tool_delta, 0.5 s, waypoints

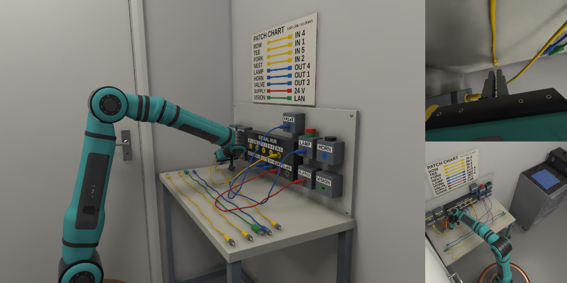R 27 359 1404, -33 58 75, -91 -1 -41, 5. Camera 406, -1 18 98, 100 3 0

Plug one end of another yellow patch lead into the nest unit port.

R501500518498501499520
